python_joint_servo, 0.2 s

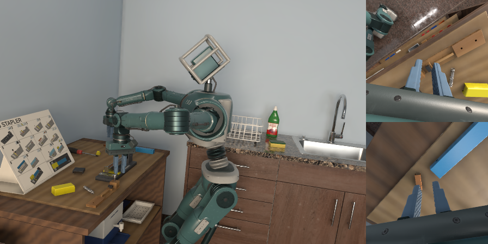R joints 98 47 -116 63 -75 75 -29, 560 -399 79, -1 0 -100, -67 74 0, 22. L joints 110 67 -116 118 -87 80 -12, 393 298 118, 0 0 -100, 87 49 0, 20. Torso joints 385. Base. Camera 218 1540 577, -5 -98 -19, -100 4 9
right.servo_j([1.711, 0.823, -2.030, 1.102, -1.315, 1.305, -0.514])
right.gripper.move(0.022)
left.servo_j([1.915, 1.163, -2.025, 2.054, -1.517, 1.390, -0.206])
left.gripper.move(0.020)
torso.move(0.385)
base.move(0.000, 0.000, 0.000)

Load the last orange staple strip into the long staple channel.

right.servo_j([1.643, 0.756, -2.020, 0.951, -1.289, 1.278, -0.467])
left.servo_j([1.916, 1.164, -2.025, 2.055, -1.517, 1.390, -0.205])
